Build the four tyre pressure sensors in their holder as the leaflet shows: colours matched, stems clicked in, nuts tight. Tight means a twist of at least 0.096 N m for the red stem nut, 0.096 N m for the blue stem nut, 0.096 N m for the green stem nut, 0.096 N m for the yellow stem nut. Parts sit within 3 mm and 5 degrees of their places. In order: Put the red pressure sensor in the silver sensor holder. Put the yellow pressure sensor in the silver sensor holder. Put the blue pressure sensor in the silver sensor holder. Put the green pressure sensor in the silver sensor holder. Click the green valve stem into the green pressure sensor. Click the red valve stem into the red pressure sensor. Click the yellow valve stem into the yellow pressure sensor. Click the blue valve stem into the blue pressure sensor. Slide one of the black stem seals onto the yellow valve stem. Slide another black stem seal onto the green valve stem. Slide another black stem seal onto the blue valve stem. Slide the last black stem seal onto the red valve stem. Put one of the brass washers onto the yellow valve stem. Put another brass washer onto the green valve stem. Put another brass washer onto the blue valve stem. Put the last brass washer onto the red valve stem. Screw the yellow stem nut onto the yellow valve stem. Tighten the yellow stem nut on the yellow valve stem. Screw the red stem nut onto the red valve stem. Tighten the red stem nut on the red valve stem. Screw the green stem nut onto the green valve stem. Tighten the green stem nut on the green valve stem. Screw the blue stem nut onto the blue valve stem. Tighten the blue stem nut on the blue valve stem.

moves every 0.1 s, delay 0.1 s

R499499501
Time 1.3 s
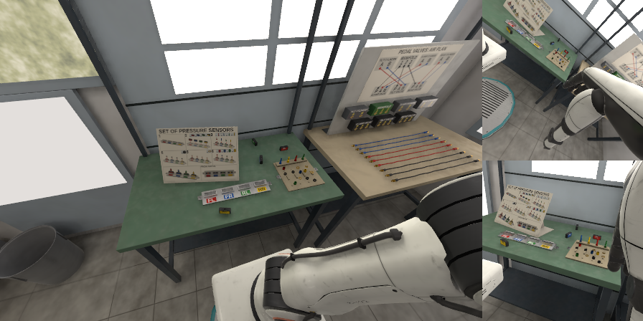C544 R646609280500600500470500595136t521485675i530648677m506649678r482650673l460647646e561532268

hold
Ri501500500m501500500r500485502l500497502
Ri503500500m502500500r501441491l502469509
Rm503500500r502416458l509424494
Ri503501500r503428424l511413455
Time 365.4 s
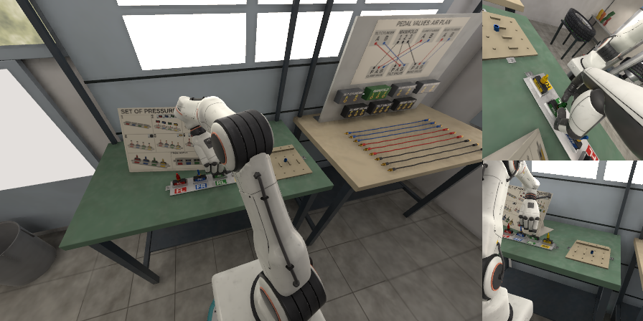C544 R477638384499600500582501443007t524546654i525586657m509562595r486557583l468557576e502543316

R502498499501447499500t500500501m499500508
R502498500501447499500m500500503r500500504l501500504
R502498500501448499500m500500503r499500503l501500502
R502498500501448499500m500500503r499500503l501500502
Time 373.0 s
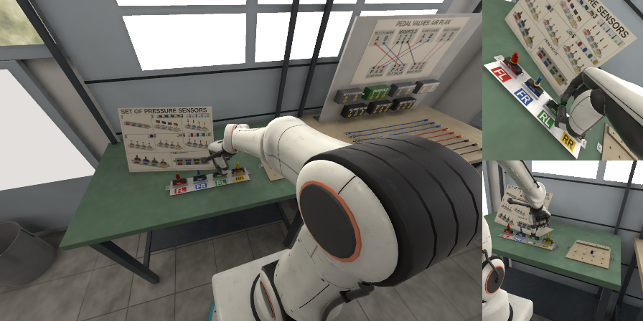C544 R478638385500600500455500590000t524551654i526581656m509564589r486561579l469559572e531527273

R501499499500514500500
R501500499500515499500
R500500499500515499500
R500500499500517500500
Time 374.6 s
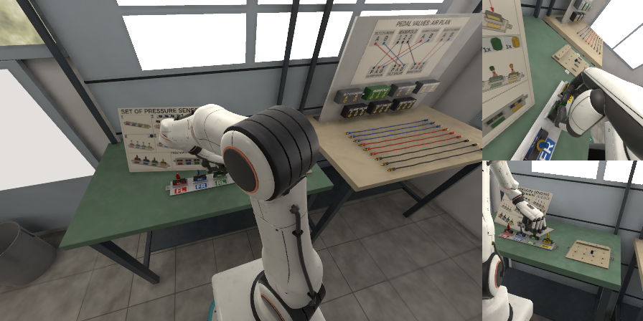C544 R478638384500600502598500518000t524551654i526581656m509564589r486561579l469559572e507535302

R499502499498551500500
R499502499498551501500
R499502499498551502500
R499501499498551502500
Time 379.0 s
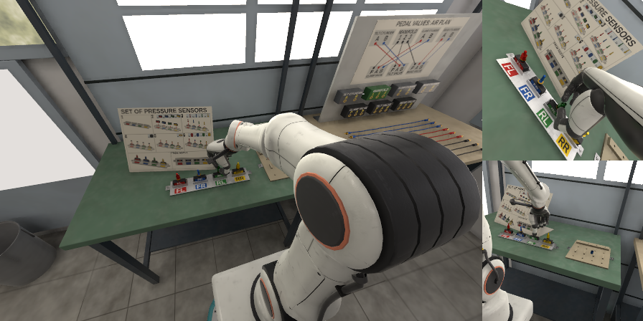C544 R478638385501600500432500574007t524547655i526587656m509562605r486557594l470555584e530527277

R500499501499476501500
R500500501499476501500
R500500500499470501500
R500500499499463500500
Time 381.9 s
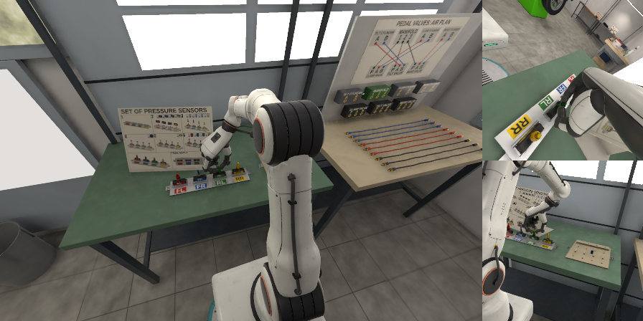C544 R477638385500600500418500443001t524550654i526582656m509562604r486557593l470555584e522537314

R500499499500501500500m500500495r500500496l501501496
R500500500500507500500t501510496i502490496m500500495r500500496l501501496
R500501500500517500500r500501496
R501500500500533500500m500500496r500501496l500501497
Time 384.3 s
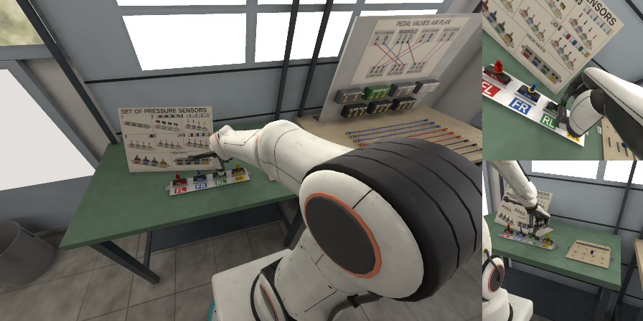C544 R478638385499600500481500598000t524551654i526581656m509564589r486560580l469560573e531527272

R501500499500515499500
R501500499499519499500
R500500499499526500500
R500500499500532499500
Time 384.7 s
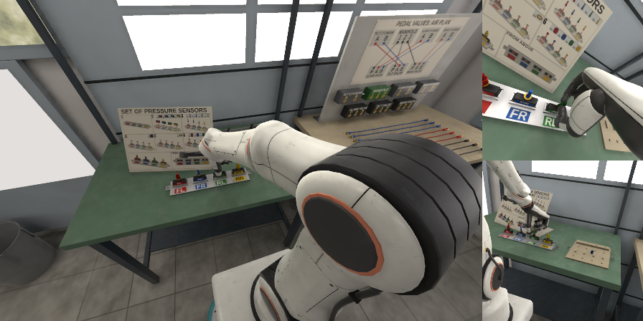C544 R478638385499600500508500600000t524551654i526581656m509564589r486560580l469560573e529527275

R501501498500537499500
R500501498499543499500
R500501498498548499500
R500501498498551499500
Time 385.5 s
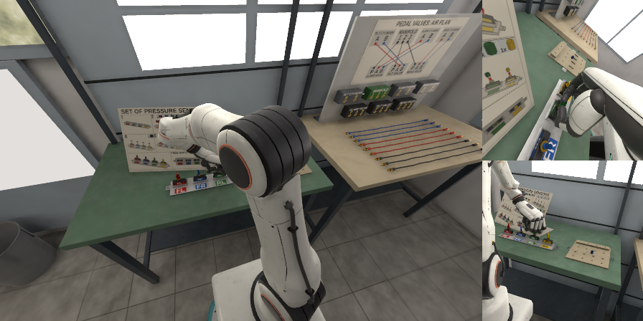C544 R478638384500600502600500508000t524551654i526581656m509564589r486560580l469560572e506536304

R499502499497554501500
R499502499497554501500
R499502500498554501500
R499501500499554502500t503509497i502490495r500502499
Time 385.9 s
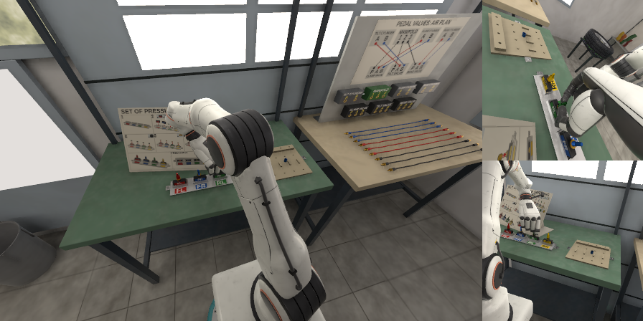C544 R477638384501600501574500432000t524551654i526581656m509564589r486560580l469560572e502546320

R500501500499551502500
R500501500499543502500
R500501500499531503500t501507498i500493497
R501500500500516503500t500502499i500498499r500499500
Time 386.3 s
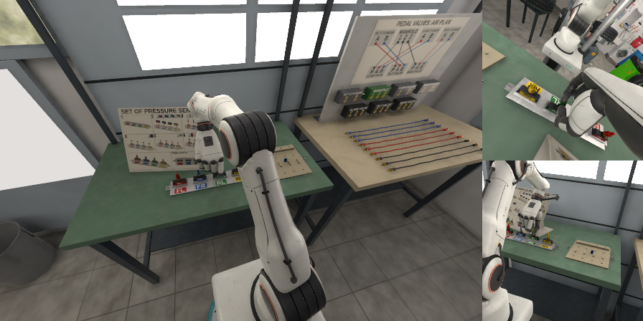C544 R476638384502600500513500401000t525551654i527581656m509564589r486561579l469560572e508548326

R501499499t500499500i500501500
Rt500499500
R500499499500497502500t500498500i500502500
R501499499499487501500t500498500i500502500
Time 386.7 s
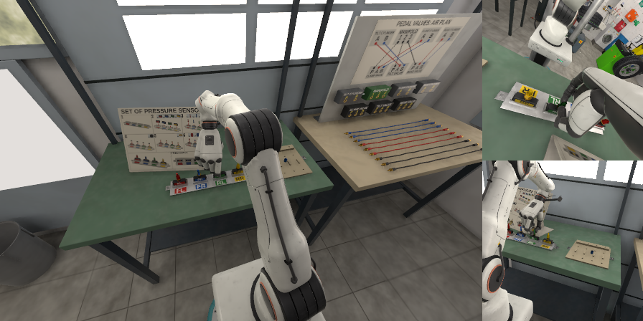C544 R476638384501600500505500400002t524549654i526582656m509564589r486560579l469560572e509547325

R501499499500474501500t501497500i500503500
R501499499500460500500
R501499498500451499500t500499500i499502500m500499502r500500501l500499501
R500499498500448499500m500499507r500498506l501497504
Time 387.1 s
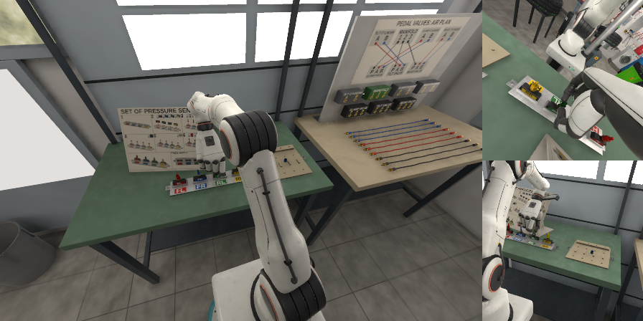C544 R477638384499600500549500413007t525547654i526585656m509564589r486560579l469560572e504546322

R501499498500448499500i499501500m500499508r500498505l502496506
R502498499501447499500t500500501m500500509r500498509l500499506
R502498499501447499500m500500508l500499504
R502498499501447499500m500499507r500500505
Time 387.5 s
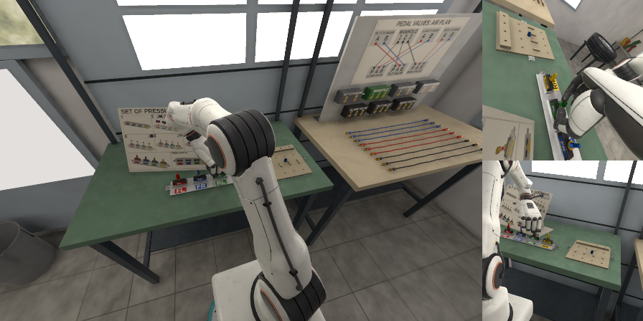C544 R478638384499600500596501474007t525547654i525587656m509563599r486558587l469556579e504538308

R502498500501447499500m500499505r500500503l501500502
R501498500501448500500r500500503l501500502
R501498500501447500500l501500502
R501498499501449500500r500500502l500500503
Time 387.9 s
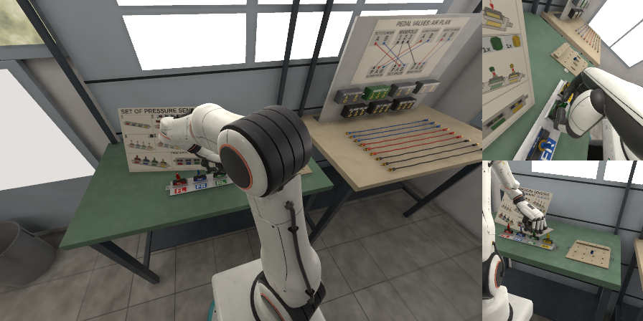C544 R478638384500600499586501551006t525546655i525587657m509562605r486558592l470556582e515530291

R501498499501450501500l500500502
R501498500501454501500l500500502
R501498500502458501500
R501498500501464502500
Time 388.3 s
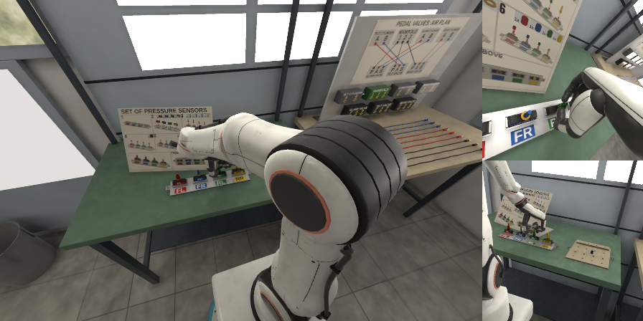C544 R478638385501600499530501595006t525547655i525587657m509562605r486558594l469556584e528527277

R501498500501474502500
R501498501502481501500
R501498500501484501500
R501498500500484501500
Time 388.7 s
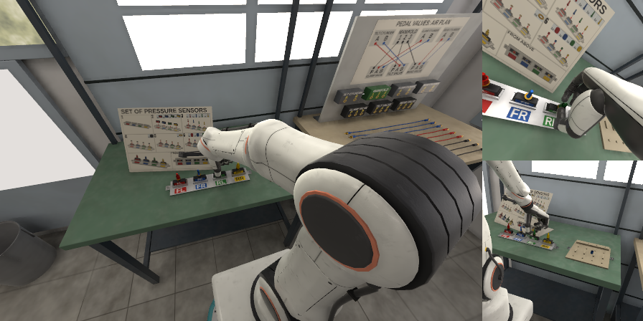C544 R478638385501600500492500600006t525547655i525587657m509562605r486558594l469556585e531527273

R501498501500484501500
R501499501501484501500
R501499501501484501500
R501499501500485501500
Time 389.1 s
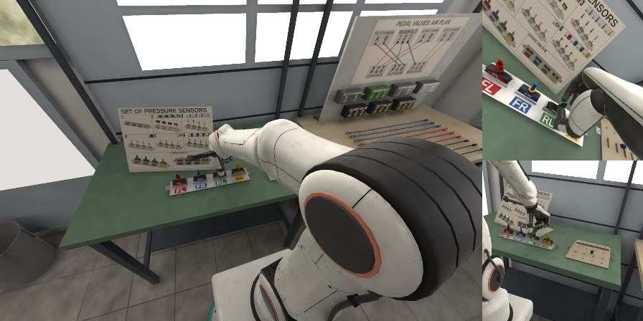C544 R478638385501600500468500595006t525547655i525587657m509562605r486558594l469556585e531527272

R501499501500485501500
R501499501500485501500
R501499501500486501500
R500499500500486501500
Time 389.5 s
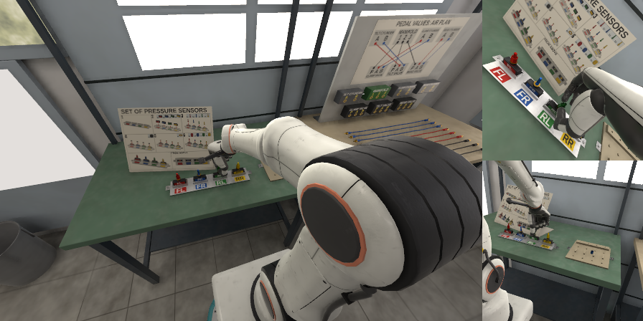C544 R478638385501600500447500585006t525547655i525587657m509562605r486558594l469556585e530527274

R500500500500484501500
R500500500500481501500
R500500501499478500500
R500499501499476500500
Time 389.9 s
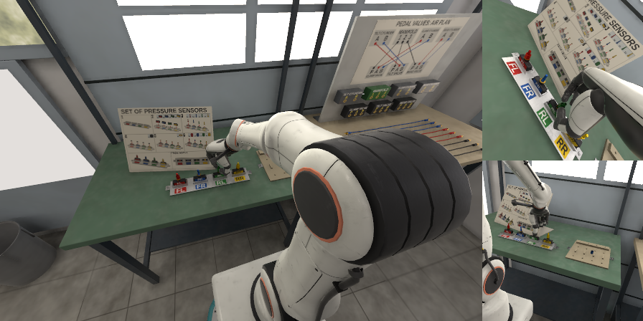C544 R477638385500600501426500568006t525547655i525587657m509562605r486558594l469556585e529527279

R500499501500475501500
R500500500499470501500
R500500499499463500500
R499501499499457500500
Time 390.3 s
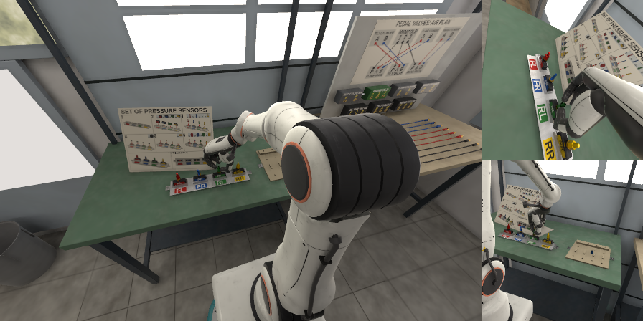C544 R477638386501600501405500530006t525547655i525587657m509562605r486558594l469556585e527529291

R499500499498452500500
R500501499498453500500
R500501499498461500500
R500501499498473499500
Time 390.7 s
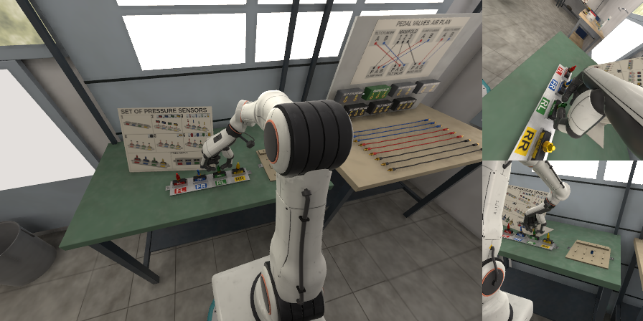C544 R476638385499600502407500463006t525546655i525587657m509562605r486558594l469556585e524535309

R500500499498487499500
hold
R501500499498500499500
hold
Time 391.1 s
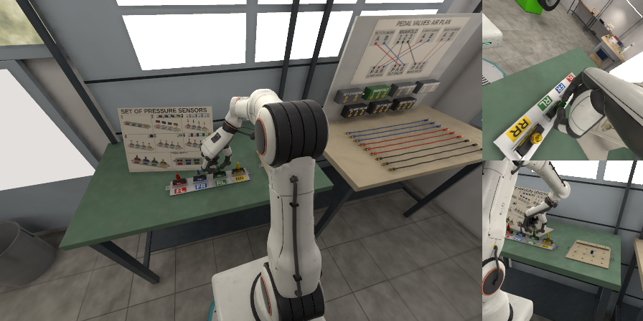C544 R476638385499600501415500447006t525547655i525587657m509562605r486558594l469556585e522537313

hold
hold
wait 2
R502498499501495500500
R502498498501492500500t500503500i500497500
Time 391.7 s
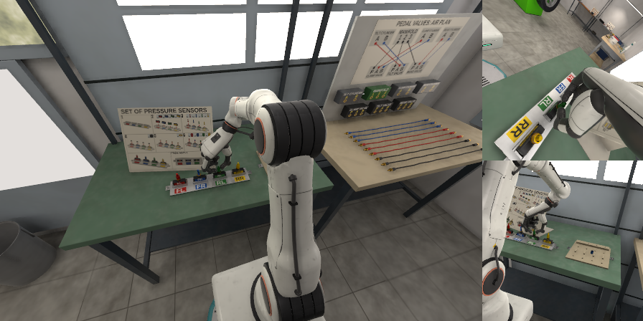C544 R476638385500600500416500446006t525547655i525587657m509562605r486558594l469556585e522537314

R501499498500494500500t500505500i500495500
hold
Rt500504500i501495500
Rt500500499i500498499
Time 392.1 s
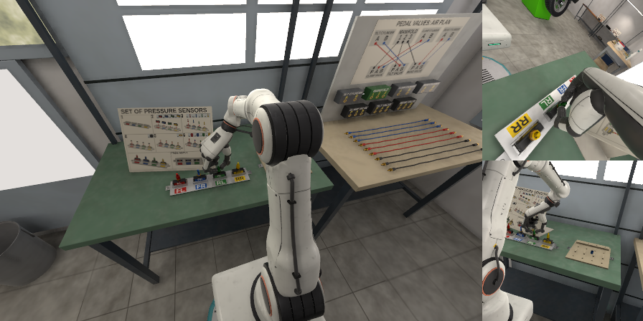C544 R477638385500600500420500440001t525550655i525583657m509562605r486558594l469556585e522538315

Rt500504497i501495497m500500497r500500497l501500498
Rt501508495i502491495m500500495r500500496l501501496
Rt501510495i502490495r500500496
R501499499500501500500t501510496m500500495r500500496l501501496
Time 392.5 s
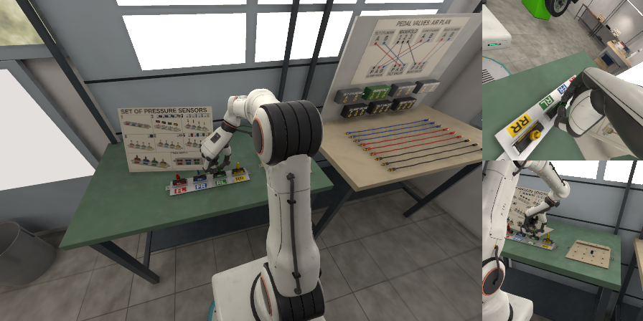C544 R477638385500600500420500440000t525551654i526581656m509562601r486558590l470556582e522538315

R500500500500508500500i501490495m500500496r499500496l501501497
R500500500500517500500m500500496r499500496l501501497
R502500500500533500500m500500496r500501496l500501497
R502500500501547500500m500500496r500501496l500500497
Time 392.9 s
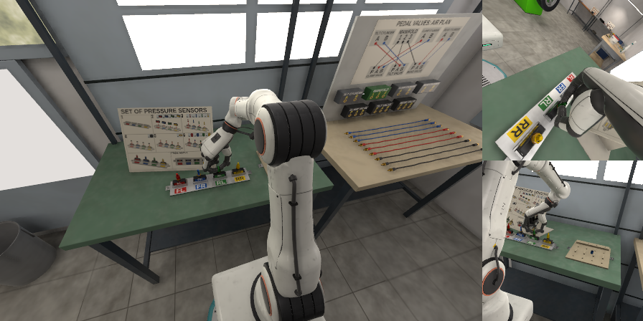C544 R476638385501600499410500456000t524551654i526581656m509562596r486558586l470558578e524535309

R503499500501551501500m500500496r500501496l500500497
R503499499502549501500i502490496m500501496r500501496l500501497
R503499499502542500500
R502499499502534500500m500502498r499502498l500501498
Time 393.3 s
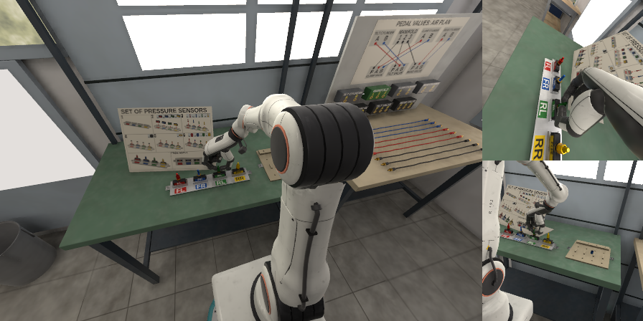C544 R477638386500600498404501528000t524551654i526581656m509562591r486559581l469559574e528528290

R502499499502529500500
R502499498502528500500
R502500498502523500500
R501500499502518499500
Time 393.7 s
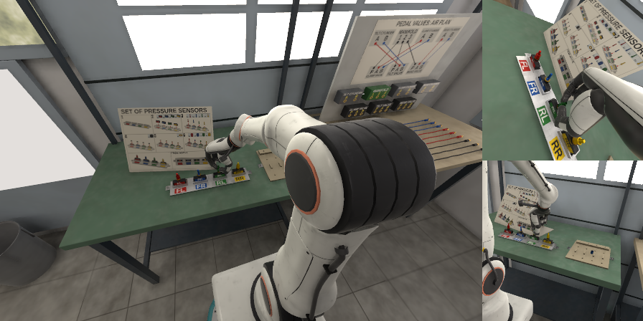C544 R478638385499600499425500566000t524551654i526581656m509564590r485560580l469559573e529527279

R501499499501516499500
R501499499501515500500
R501499499501515500500
R500500499500515499500
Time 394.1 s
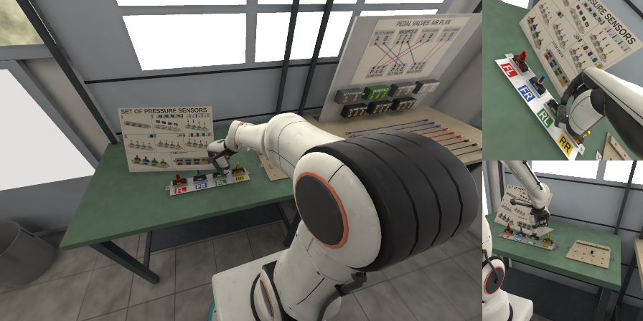C544 R478638385499600500444500583000t524551654i526581656m509564590r485560580l469559572e530527274

R500500499500514499500
R501499499500514500500
R501499499500515500500
R500500499500515500500
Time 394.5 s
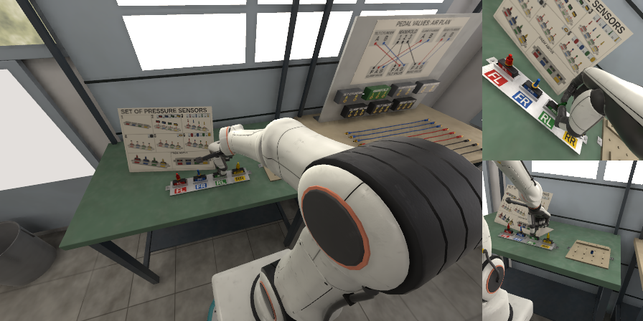C544 R478638385499600499464500593000t524551654i526581657m509564590r485560580l469559572e531527272

R500500499500515499500
R501500499500514499500
R501500499500515499500
R501500499500515500500
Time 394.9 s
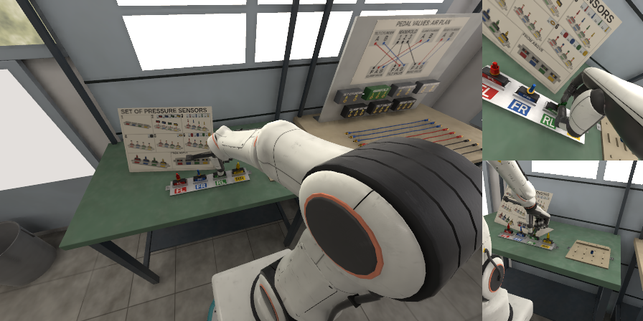C544 R478639385499600500485500599000t524551654i526581656m509564590r485560580l469559572e531527273

R500500499500519500500
R501500498499527499500
R501500498499532499500
R500500498499536499500
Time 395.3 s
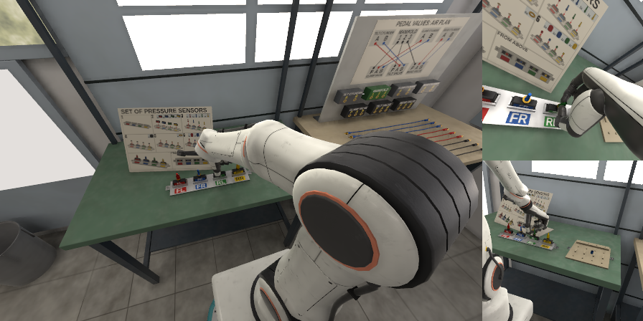C544 R478638385499600500520500598000t524551654i526581657m509564590r485560580l469559572e528527277

R500501498499542499500
R499501498499548499500
R499501498499552499500t503510496i502490494m500500499r500501499
R499502498498553499500
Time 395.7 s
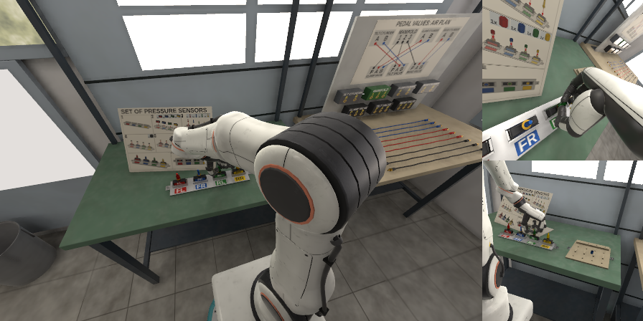C544 R478638384499600502576500565000t524551654i526581657m509564590r485560580l469559572e516530290

R499502498498554500500
R499502498498554500500
R499502498497554500500
R499502499497554501500
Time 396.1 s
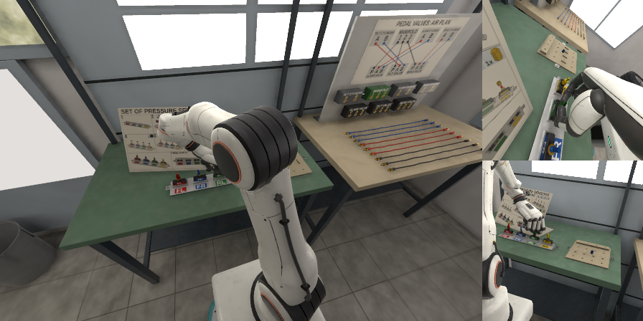C544 R478638384500600502599500488000t525551654i527581656m509564589r486561579l469559572e504539308

R499502499498554502500
R499502499498554502500
R500501500498555502500
R500501501499552502500
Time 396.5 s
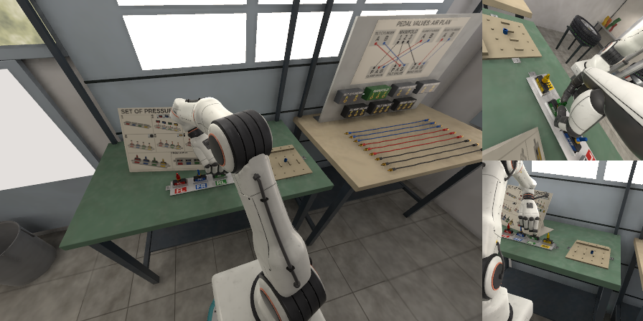C544 R477638384501600501559500419000t525551654i527581656m509564589r486561579l469559572e504547323

R500501500499542502500
R500500500499531503500t501507498i500493497
R500500500500517503500t500502499i500498499
R500499499t500499500i500501500
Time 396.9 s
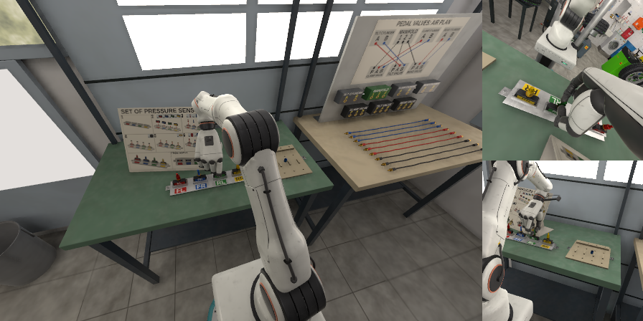C544 R477638384502600500505500400000t525551654i526581656m509564589r486561579l469559572e508548326

Rt500498500i501501500
R500498499500497502500t500498500i500502500
R501498499500487501500t500498500i500502500
R501499499500474500500t501498500i500503500
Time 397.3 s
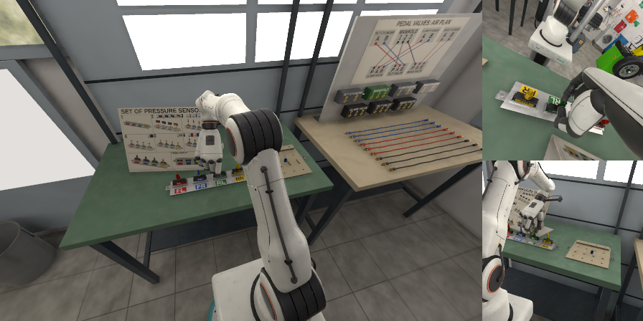C544 R477638384500600500508500400004t525549654i526583656m509564589r486561579l469559572e508547325

R501500498500460500500t500498500i500502500
R501500498500451500500t500499500i500501500
R501499498500448499500
R501499498500447498500
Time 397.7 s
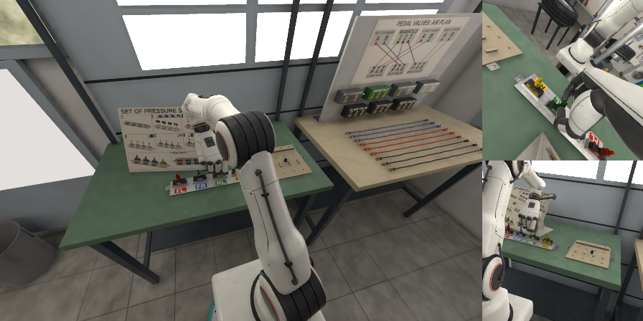C544 R477638384498600500565501424007t525547654i526585656m509564589r486561579l469559572e503545319

R501498499501447499500
R502498499501447499500i500501500m500499504r500499502l500499502
R502498499501448499500i499501500m500499508r501495505l501496504
R501499500501447499500m500499508r501497509l500499506
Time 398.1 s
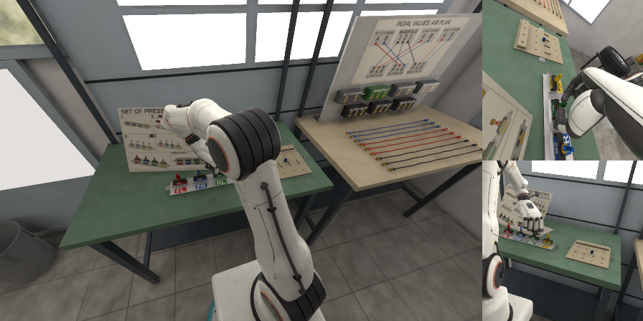C544 R478638384499600500600501493007t525547654i526586656m509563591r486560580l468559573e506536304

R501498500501447500500m500500508l500499505
R502498500501448500500m500499507r500499505l501500503
R502498500501449500500m500500503r499500503l501500502
R501498500501450501500m499500503r499500503l501500502
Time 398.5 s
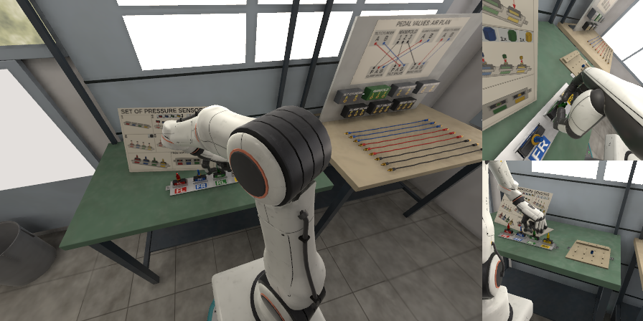C544 R478638384500600499575500567006t525547654i525587656m509562601r487556589l469557579e519528287

R501498500501454501500m499500503r500500503l500500502
R501498500502459501500m500500503r500500503l500500502
R500498500502465502500m500500503l500500502
R501498500501474502500l500500502
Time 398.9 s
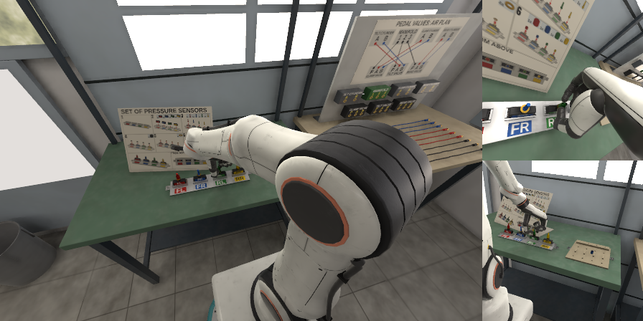C544 R478638385501600499517501599006t525547654i525587656m509562604r486557593l469557582e529527275

R501498500501481501500
R501498500501483501500r500500501l501499501
R501498500501483501500t499500501l501499501
R501499501500484501500l501499501
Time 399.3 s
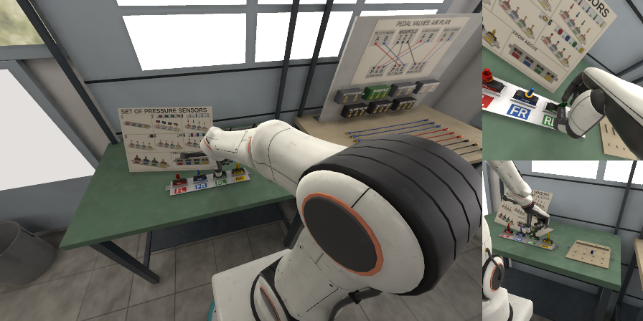C544 R478638385501600500486500599006t525547654i525587656m509562605r486557594l470556584e531527272

R501499501500484501500
R501499501500485501500
R501499501500486501500
R501499501500485501500
